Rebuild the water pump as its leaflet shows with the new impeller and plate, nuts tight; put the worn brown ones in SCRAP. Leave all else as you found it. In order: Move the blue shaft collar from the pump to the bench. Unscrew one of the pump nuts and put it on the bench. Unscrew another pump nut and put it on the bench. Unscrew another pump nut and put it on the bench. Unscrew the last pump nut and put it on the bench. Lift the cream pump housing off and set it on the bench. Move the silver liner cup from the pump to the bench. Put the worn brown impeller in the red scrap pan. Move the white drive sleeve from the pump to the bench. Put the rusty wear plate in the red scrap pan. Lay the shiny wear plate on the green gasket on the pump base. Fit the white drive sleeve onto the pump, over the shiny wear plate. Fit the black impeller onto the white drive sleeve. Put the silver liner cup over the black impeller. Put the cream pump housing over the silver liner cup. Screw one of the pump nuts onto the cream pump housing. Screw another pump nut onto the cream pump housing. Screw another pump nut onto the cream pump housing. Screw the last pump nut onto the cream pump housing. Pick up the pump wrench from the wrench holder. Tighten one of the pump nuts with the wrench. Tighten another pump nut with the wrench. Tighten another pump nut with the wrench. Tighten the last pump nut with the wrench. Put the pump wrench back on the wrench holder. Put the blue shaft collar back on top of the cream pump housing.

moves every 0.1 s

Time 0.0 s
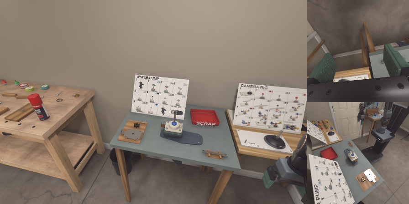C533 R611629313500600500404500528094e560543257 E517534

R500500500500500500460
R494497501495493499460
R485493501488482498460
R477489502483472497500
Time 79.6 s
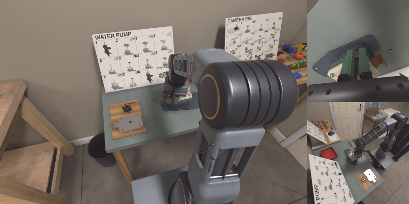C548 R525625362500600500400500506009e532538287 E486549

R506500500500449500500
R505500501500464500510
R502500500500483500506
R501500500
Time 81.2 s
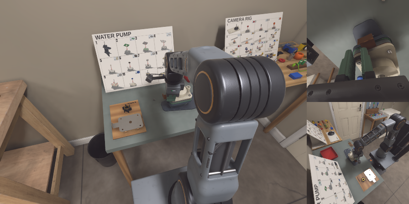C548 R521625366500600500508500600015e531538291 E486549

R500500502500517501500
hold
R500500500500500500500
hold
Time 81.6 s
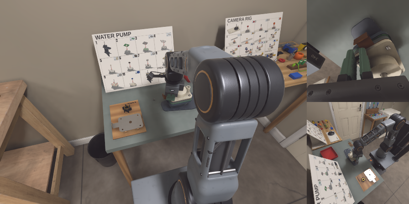C548 R521625366500600500516500599009e531539291 E486549

hold
R500500498500487500500
R501499495500463500500
R502499493500446500500
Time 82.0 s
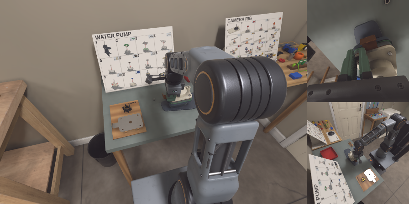C548 R521625365500600500481500598009e531538290 E486549

R503499493500440500500
R505499494500439500500
R506499495500438500500
R507499496500439499500
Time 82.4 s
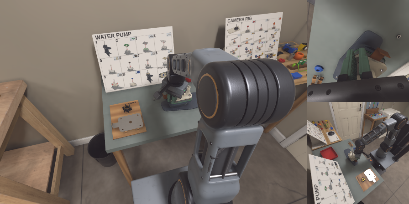C548 R523625363499600500412500548009e532538288 E486549

R507499498501439499500
R507499499501442500500
R506499501500449500500
R505499501500464499510
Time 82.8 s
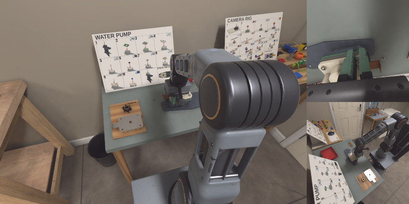C548 R526625362500600500404500472009e532537287 E486549

R502499501500483499506
hold
R500499500500500500500
hold
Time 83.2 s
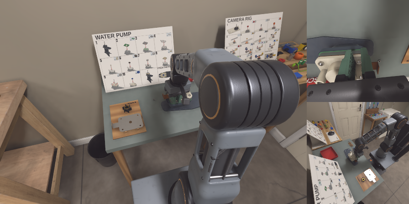C548 R526624362500600500407500464015e532537287 E486549

hold
R498501500500513500500
R495501499500537500500
R493500500500555500500
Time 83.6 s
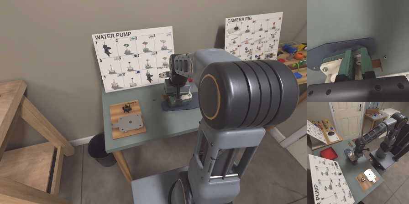C548 R525625362500600500400500498015e532537287 E486549

R493499501500561500500
R494500503500561500500
R494500504500561500500
R494500505500562500500
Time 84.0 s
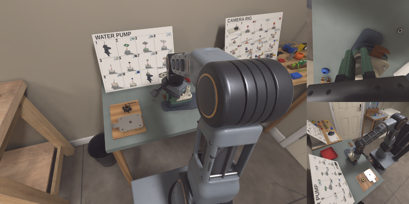C548 R522625363501600500435501576015e531538288 E486549

R496500506500562501500
R498500507500558501500
R499500506500550500500
R500500504500536500485
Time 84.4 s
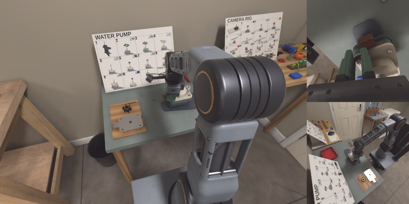C548 R521625366500600500507500600015e531538291 E486549

R500500502501518500500
hold
hold
hold
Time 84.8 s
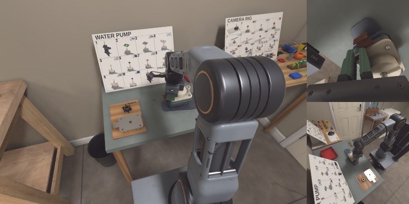C548 R521625366500600500516500599009e531538291 E486549

hold
R500500498499486500500
R500500495500463500500
R501500493500446500500
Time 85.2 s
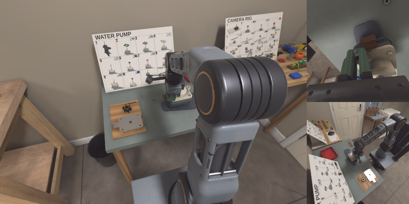C548 R521625365500600500482499598009e531538290 E486549

R503500493500440500500
R504500494500439499500
R506500495500438499500
R507500496500438499500
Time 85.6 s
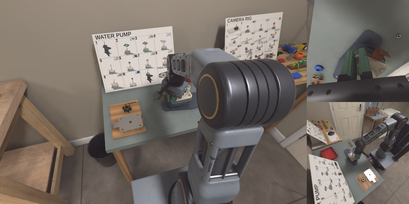C548 R523625363500600500412500548009e532538288 E486549

R507500498500439500500
R507499499500443500500
R506500500500449499500
R505500501500464499500
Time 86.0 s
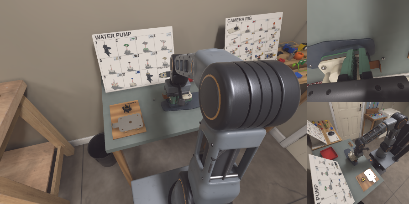C548 R526625362500600500404500472009e532537287 E486549

R502500501500483500500
hold
R500500500
R500500500500500500500
R500500500500500500510
R500500500500500500506
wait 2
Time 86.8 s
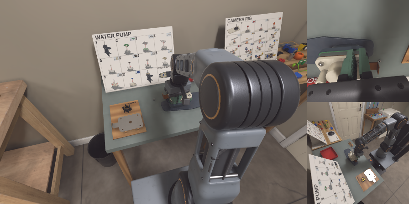C548 R526625362500600500406500465009e532537287 E486549

hold
hold
R499500500500513500500
R496500499500537500500
